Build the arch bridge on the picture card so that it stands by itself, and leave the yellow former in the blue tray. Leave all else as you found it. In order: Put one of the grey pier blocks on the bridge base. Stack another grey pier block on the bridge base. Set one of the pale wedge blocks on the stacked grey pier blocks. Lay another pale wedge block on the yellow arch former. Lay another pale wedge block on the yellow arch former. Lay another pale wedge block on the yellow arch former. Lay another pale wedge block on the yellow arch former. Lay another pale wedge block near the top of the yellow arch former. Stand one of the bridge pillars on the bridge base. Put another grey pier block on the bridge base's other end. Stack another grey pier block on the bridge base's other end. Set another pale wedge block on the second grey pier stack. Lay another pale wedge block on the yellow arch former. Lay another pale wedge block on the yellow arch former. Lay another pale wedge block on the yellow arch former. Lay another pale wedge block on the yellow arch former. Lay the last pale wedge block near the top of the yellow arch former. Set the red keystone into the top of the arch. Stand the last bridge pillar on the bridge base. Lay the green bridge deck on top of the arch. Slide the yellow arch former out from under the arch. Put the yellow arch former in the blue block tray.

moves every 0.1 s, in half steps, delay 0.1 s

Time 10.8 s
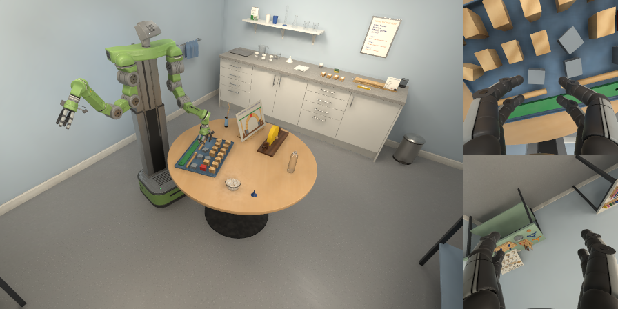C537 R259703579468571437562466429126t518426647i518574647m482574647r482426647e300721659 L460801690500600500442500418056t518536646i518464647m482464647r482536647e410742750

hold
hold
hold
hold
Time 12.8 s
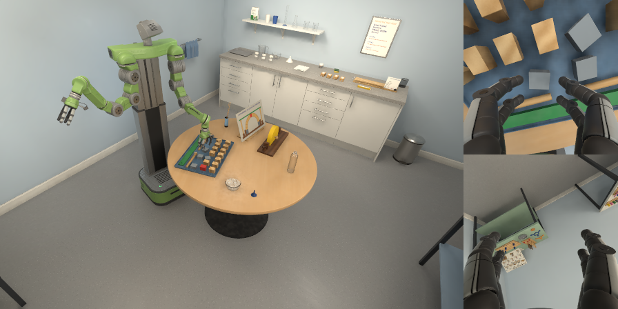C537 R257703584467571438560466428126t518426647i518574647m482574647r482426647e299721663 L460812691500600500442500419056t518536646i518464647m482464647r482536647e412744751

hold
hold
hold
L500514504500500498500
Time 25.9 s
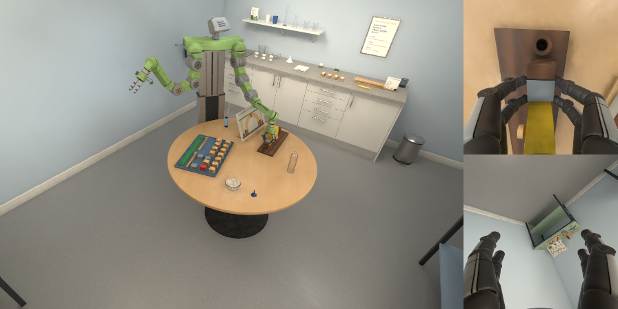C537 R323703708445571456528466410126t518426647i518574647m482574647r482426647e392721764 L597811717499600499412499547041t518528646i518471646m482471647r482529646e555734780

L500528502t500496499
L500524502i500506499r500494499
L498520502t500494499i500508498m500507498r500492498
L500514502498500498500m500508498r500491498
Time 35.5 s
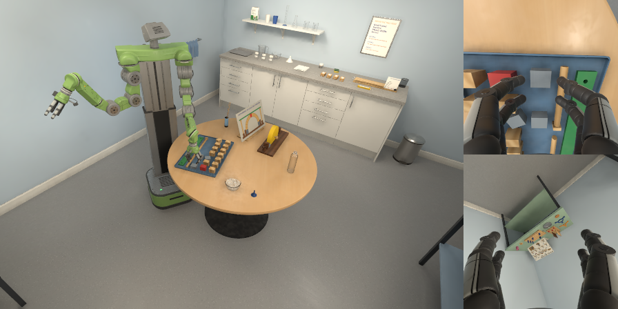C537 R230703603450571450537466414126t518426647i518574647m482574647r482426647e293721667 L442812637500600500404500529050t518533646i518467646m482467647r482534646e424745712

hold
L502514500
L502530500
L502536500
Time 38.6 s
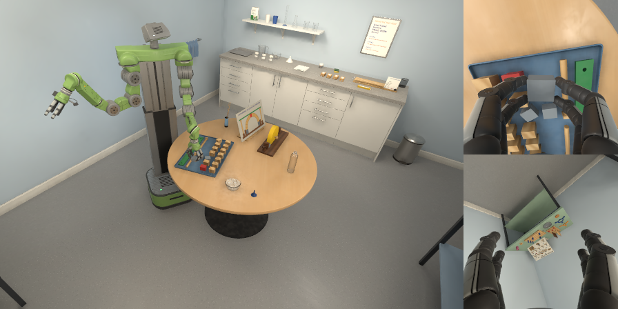C537 R230703604450571450537466414126t518426647i518574647m482574647r482426647e293721667 L445803637500600499413500549041t518529646i518472646m482472646r482529646e425744712

L520456500500538500500i500506499m500506499r500495499
L520458502502538500500i500505499m500505499
L520456500500538500500
L520456500500538500500m500506499
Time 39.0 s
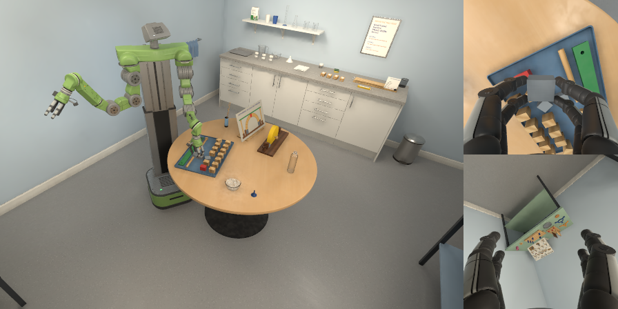C537 R230703603450571450537466414126t518426647i518574647m482574647r482426647e293721667 L449793636500600499430501571041t518529646i518472647m482472646r482529646e426741710

L520456500500538500500
L520456500502538500500
L520456500500538500500
L520456500500538500500
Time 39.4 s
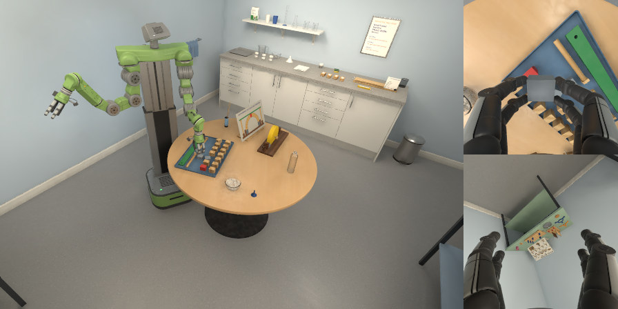C537 R230703603450571450537466414126t518426647i518574647m482574647r482426647e293721667 L453784636500600499453501588041t518529646i518472647m482472647r482529646e428738708

L518458500500536500500
L518456500500536500500
L520456502500538500500
L522456500500538500500
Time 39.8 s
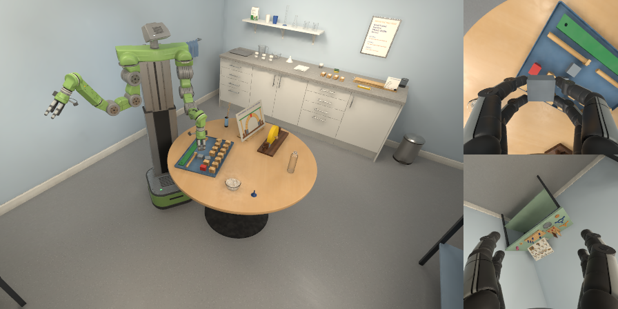C537 R230703603450571450537466414126t518426647i518574647m482574647r482426647e293721667 L457775635500600499479501598041t518529646i518472647m482472647r482529646e431735705

L520456500502538500500
L520456500500538500500
L520456502500538500500
L520456502500538498500
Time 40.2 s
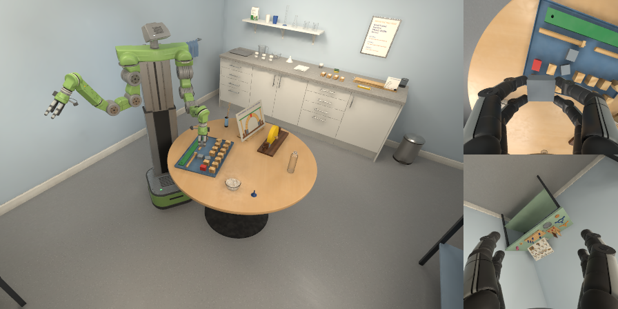C537 R230703603450571450537466414126t518426647i518574647m482574647r482426647e293721667 L461766635500600499507501600041t518529646i518472647m482472647r482529646e433729703

L518456500500538498500
L518456500500538500500
L520456500500536500500
L520458502500534500500
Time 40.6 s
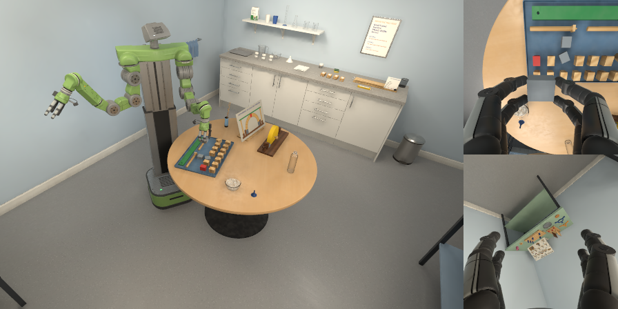C537 R230703603450571450537466414126t518426647i518574647m482574647r482426647e293721667 L465757635500600499535501594041t518529646i518472647m482472647r482529646e435723701

L518462502500532500500
L514470501500526500500
L510478501500518500500
L506488503500510500500
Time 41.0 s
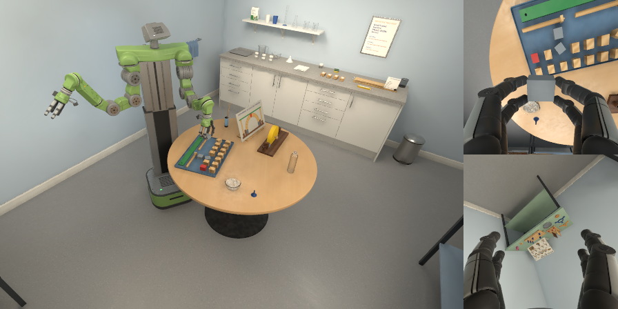C537 R230703603450571450537466414126t518426647i518574647m482574647r482426647e293721667 L469749634500600499556501583041t518529646i518472647m482472647r482529646e437715699

hold
hold
hold
B501499501
B504496504
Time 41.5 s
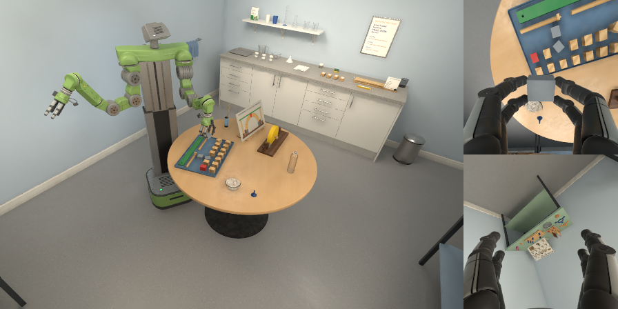C537 R230703603450571450537466414126t518426647i518574647m482574647r482426647e293721667 L469748634500600499560500580041t518529646i518472647m482472647r482529646e438714699

B507493508
B512489513
B516485518
B520480523
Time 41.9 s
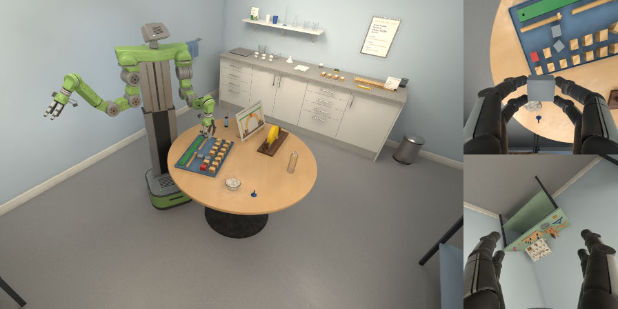C537 R232703598451571449539465415126t518426647i518574647m482574647r482426647e293721661 L471748634500600499558501582041t518529646i518472647m482472647r482529646e437714697

B524477527
B528474531
B531471535
B534468539
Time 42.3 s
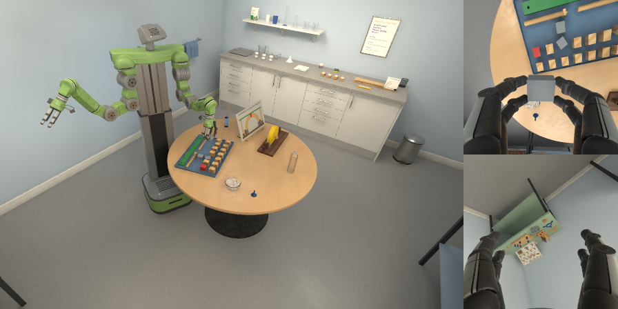C537 R239703574455571445546465418126t518426647i518574647m482574647r482426647e295721643 L474748629500600499551501586041t518529646i518472647m482472647r482529646e436714690

B538465542
B541462545
B544460549
B547458552
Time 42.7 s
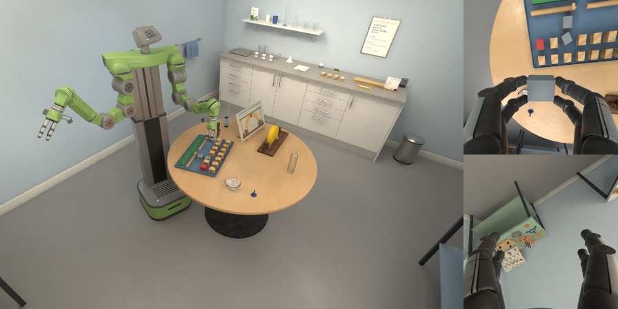C537 R254703540462571440555465424126t518426647i518574647m482574647r482426647e302721615 L481748623500600499540501592041t518529646i518472647m482472647r482529646e436714679

B549456554
B551454556
B553453558
B555452559
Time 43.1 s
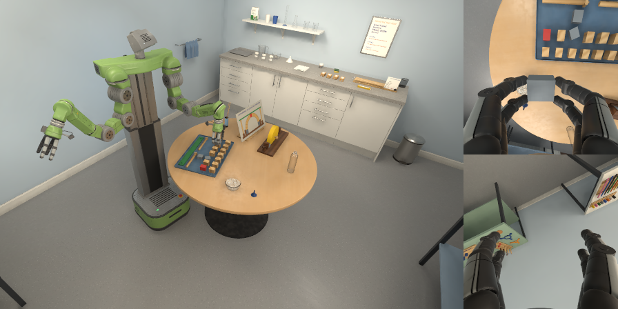C537 R280703498472571435567466434126t518426647i518574647m482574647r482426647e315721580 L490748616500600499525500597041t518529646i518472647m482472647r482529646e437714664

B556451561
B556450562
B556449562
B557450562
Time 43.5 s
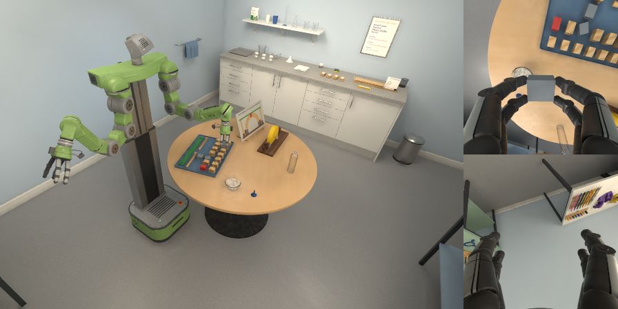C537 R317703456485571431577466447126t518426647i518574647m482574647r482426647e336721543 L502748610500600500507500600041t518529646i518472647m482472647r482529646e441714648

B557450562
B556450561
B555450561
B554452560
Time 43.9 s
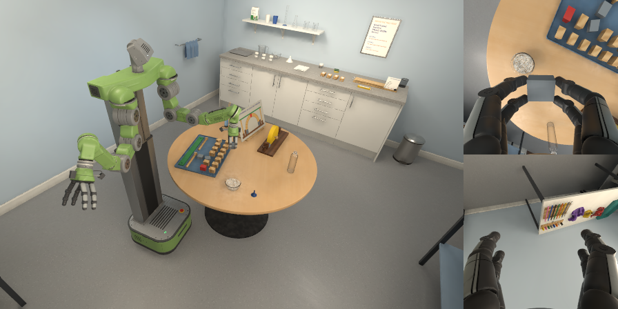C537 R361703421497571430586466462126t518426647i518574647m482574647r482426647e364721510 L515748606501600500489500599041t518529646i518472647m482472647r482529646e448714633

B553453558
B551455555
B549456553
B546458551
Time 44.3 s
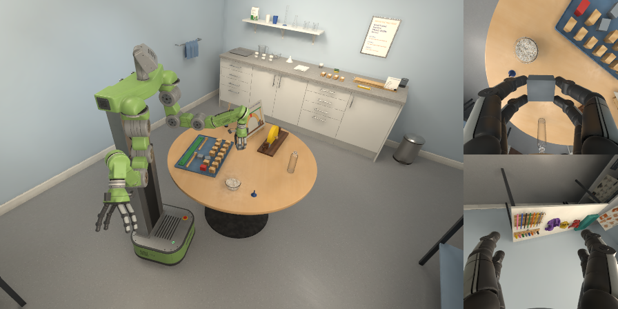C537 R408703396509571430591466477126t518426647i518574647m482574647r482426647e396721485 L528748605501600500472500596041t518529646i518472647m482472647r482529646e458714620

B543461548
B540464545
B537466541
B534468538
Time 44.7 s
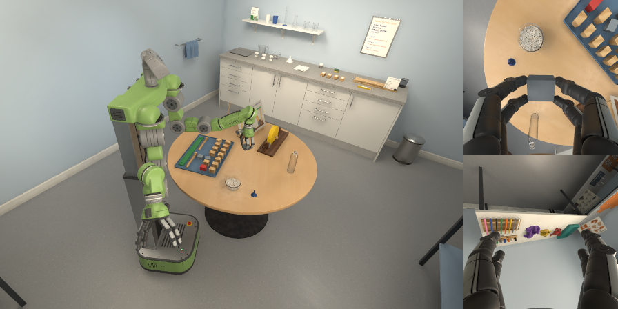C537 R450703382519571432593466490126t518426647i518574647m482574647r482426647e425721468 L539748606501600500459500591041t518529646i518472647m482472647r482529646e467714610

B530471534
B527475530
B523479526
B519482521
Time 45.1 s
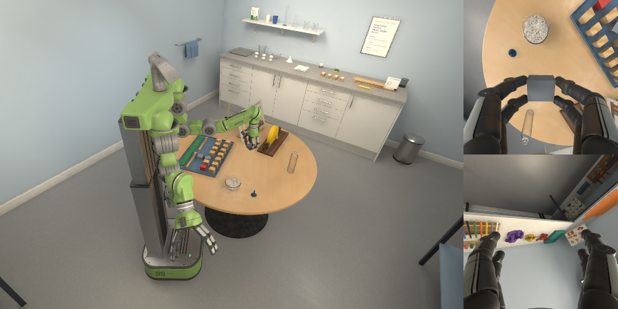C537 R481703376526571435594466500126t518426647i518574647m482574647r482426647e447721458 L547748608501600500449500586041t518529646i518472647m482472647r482529646e474714604

B515485517
Li500506498 B511489512
B506494508
B503498503
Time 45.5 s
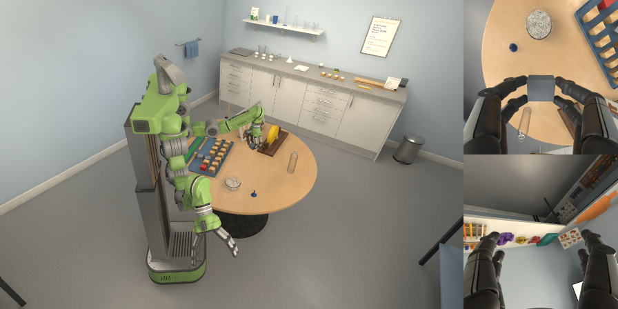C537 R498703374530571436594466505126t518426647i518574647m482574647r482426647e459721454 L551748609501600500445500583041t518529646i518472646m482472647r482529646e478714602

B502498503
Lt500495499i500508499m500508499r500493499 B505495506
Lt500494498i500508498m500508498 B509491511
B514487515
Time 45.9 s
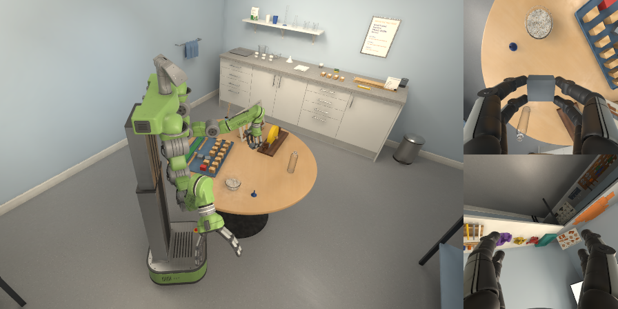C537 R500702374531571436594465507126t518426647i518574647m482574647r482426647e462721454 L550748610501600500444501583041t518529646i518472646m482472647r482529646e479714601

Lt500495499 B518483520
B522479525
Lt500493499i500509498m500509498r500491498 B526476529
Lr500490498 B530473533
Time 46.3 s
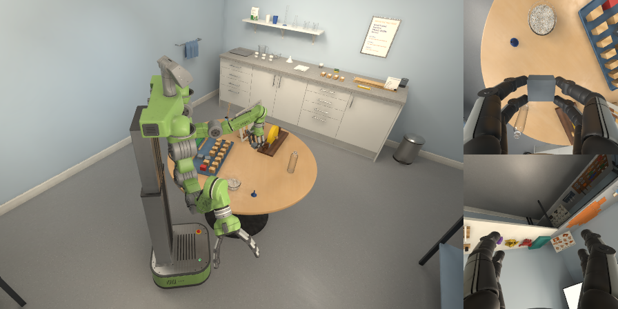C537 R519703373534571438593465512126t518426647i518574647m482574647r482426647e476721450 L555748611501600500439501579041t518529646i518472646m482472646r482529646e484714599

B533470537
Lt500494498i500508498m500507498r500492498 B536468541
Lt500495499i500506499m500506499r500494499 B540465544
Lt500496499i500505499m500505499r500495499 B543462547
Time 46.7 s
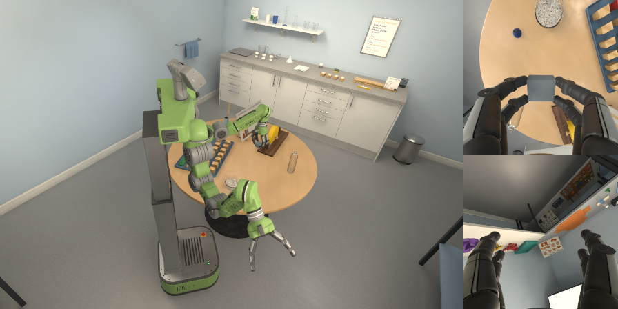C537 R551703374541571442591465522126t518426647i518574647m482574647r482426647e500721446 L562748615501600500431501572040t518529646i518472646m482472646r482529646e493714595

Lt500495499i500506499m500506499r500494499 B546460550
Li500507499 B548458553
Lr500493499 B551456555
B552454558
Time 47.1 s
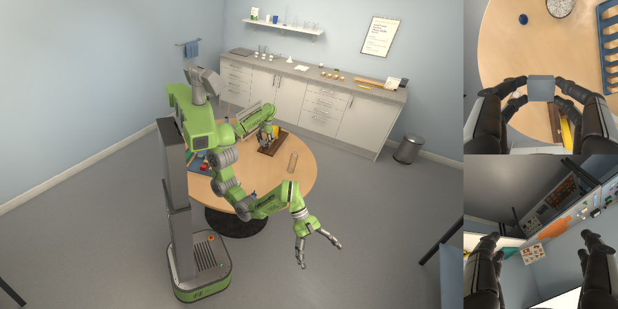C537 R596703381549571449587465535126t518426647i518574647m482574647r482426647e535721445 L571748621501600500421500562041t518529646i518472646m482472647r482529646e506714591

B554453559
B556452561
Lt500496499i500506499m500506499r500495499 B557452562
Li500505499m500505499 B557451563
